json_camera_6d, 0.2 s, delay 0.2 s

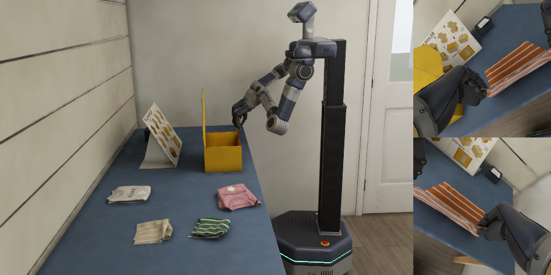R 201 -115 2552, -2 97 24, -100 -1 -4, 0, tips 13 41 125, 21 51 126, 3 51 126, -13 47 122, -28 49 109. L 197 -70 2356, -2 96 29, 100 4 -6, 0, tips 15 -45 122, 22 -56 125, 4 -57 124, -12 -53 122, -27 -56 109. Base. Camera 728, -4 -96 -29
{"right": {"position": [0.201, -0.115, 2.552], "rotation": [0.035, 0.237, -0.971, -0.999, -0.010, -0.038], "gripper": 0.000, "thumb": [0.013, 0.041, 0.125], "index": [0.021, 0.051, 0.126], "middle": [0.003, 0.051, 0.126], "ring": [-0.013, 0.047, 0.122], "little": [-0.028, 0.049, 0.109]}, "left": {"position": [0.197, -0.070, 2.356], "rotation": [0.069, -0.291, 0.954, 0.997, 0.040, -0.060], "gripper": 0.000, "thumb": [0.015, -0.045, 0.122], "index": [0.022, -0.056, 0.125], "middle": [0.004, -0.057, 0.124], "ring": [-0.012, -0.053, 0.122], "little": [-0.027, -0.056, 0.109]}, "base": [0.000, 0.000, 0.000]}

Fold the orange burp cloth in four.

{"right": {"position": [0.198, -0.116, 2.552], "rotation": [0.034, 0.237, -0.971, -0.999, 0.003, -0.034], "gripper": 0.000, "thumb": [0.017, 0.056, 0.120], "index": [0.020, 0.041, 0.122], "middle": [0.004, 0.046, 0.124], "ring": [-0.013, 0.047, 0.122], "little": [-0.028, 0.049, 0.109]}, "left": {"position": [0.193, -0.070, 2.357], "rotation": [0.069, -0.287, 0.955, 0.998, 0.027, -0.064], "gripper": 0.000, "thumb": [0.016, -0.049, 0.120], "index": [0.021, -0.052, 0.123], "middle": [0.004, -0.056, 0.124], "ring": [-0.012, -0.053, 0.122], "little": [-0.027, -0.056, 0.109]}, "base": [0.000, 0.000, 0.000]}
